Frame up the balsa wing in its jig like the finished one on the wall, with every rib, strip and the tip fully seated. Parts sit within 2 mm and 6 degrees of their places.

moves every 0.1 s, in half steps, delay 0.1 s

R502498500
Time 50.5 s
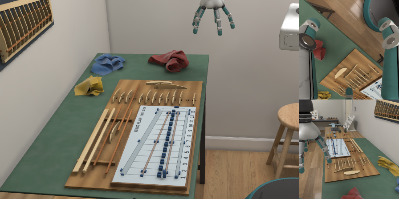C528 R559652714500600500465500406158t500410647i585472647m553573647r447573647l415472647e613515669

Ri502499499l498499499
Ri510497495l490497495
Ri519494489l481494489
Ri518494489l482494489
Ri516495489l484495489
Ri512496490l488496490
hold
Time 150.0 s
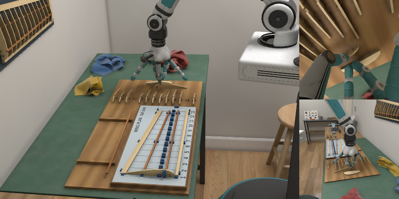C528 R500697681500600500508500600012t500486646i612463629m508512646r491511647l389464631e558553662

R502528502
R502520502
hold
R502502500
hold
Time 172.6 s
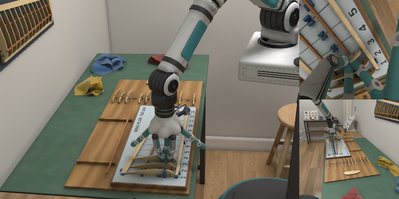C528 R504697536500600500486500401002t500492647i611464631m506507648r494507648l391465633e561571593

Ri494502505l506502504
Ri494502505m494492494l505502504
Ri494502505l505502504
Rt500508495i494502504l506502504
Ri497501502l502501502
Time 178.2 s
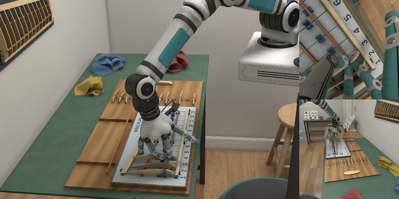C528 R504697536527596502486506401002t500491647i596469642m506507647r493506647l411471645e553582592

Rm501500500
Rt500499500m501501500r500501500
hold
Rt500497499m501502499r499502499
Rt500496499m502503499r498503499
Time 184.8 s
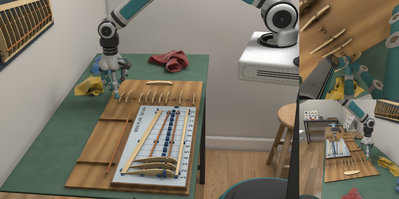C528 R454691653500600500400500506002t500493646i603467638m506508647r494508647l395466635e539571648

R546484408500464500500i494502504l506502504
R548494408500464500500i494502504l506502504
R548498408500464498500i493502504l506502504
R548498408500464498500i494502503l507502504
R548498408498464500500
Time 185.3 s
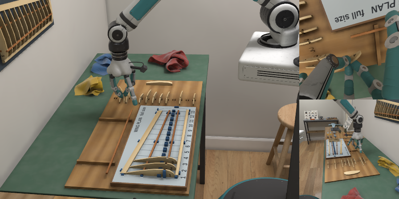C528 R466689628500600501404500472002t500493646i594469643m506508647r494508647l404469642e546563636

R548496408498464500500i496501502m494493495l504501502
R546496406500464500500i496501502l504501502
R546498406500462500500
R548498408498462500500
R548498408498464498500l502501501
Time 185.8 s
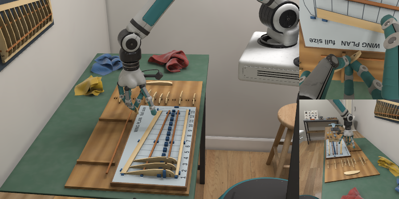C528 R478689602500600500419500441002t500493646i589471645m506508647r494508647l409470644e552559625

R548496408500464498500
R548498408500464500500
R548498408498464500500
R546498406498464500500
R546498406498464500500
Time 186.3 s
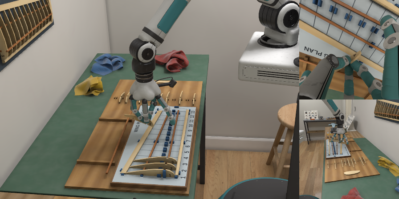C528 R490689577500600500443500418002t500493646i589471645m506508647r494508647l410471645e557559614

R548498408500464500500
R548498408500464500500
R546500408498464500500
R544506410498464500500
R539516428500470500500
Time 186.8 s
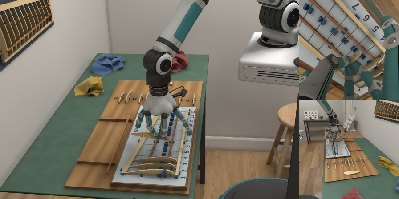C528 R502690552500600500474500403002t500493646i589471645m506508647r494508647l410471645e562561602

R526526453500478500500
R513526477498486498500
hold
hold
hold
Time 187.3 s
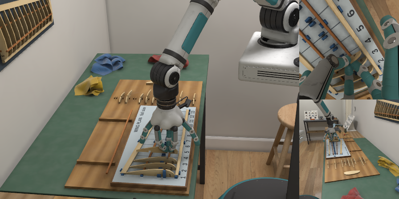C528 R505695545500600500485500401002t500493646i589471645m506508647r494508647l410471645e562565597

R502498502
R502502500504500500500
R502506500514500497500
R502510500514500497500
R502516502508500498500
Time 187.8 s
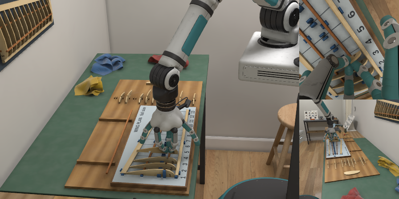C528 R506696545502600507485507401002t500493646i589471645m506508647r494508647l410471645e561568595

R502514502
R502512502
R502506500
Rm494492494
hold
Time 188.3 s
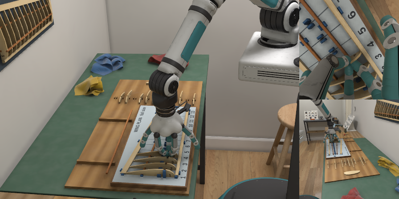C528 R506699545503600508485508401002t500493646i589471645m506508647r494508647l410471645e560570594

R502498502
hold
Rt500504498m497496497r503496497
Rt500501500m500500501r500500501
Rt500499500m500501500r500501500
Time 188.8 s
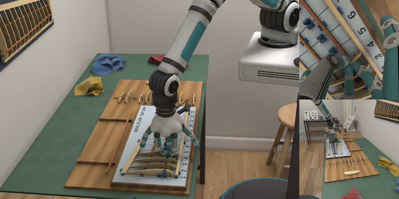C528 R506699545502600508485508401003t500492647i589471645m507508647r493508647l410471645e560570594

Rr500501500
Rt500499499m500500499r500500499
Rt500499499m501501499r499501499
Rt500496499m502502499r498502499
Rt500496500
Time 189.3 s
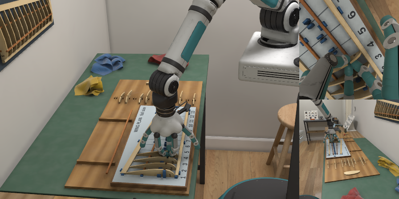C528 R506699545503600508485508401007t500490646i589471645m508510646r492510647l410471645e560570594

Ri506498497m501501500r499502500l495498497
Ri513496492m500501501l487496492
R502494502i516495491l482494489
R502486502i515495490r501500500l485495490
R502478502i512496491l489496491
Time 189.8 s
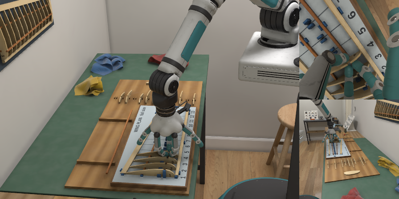C528 R506698545502600508485508401012t500486646i605466636m509511647r491511647l393465635e560569594

R502470500i505498495
R502474500i504499497l497499498
Ri503499497
Ri503499497l496499497
Rl496499496
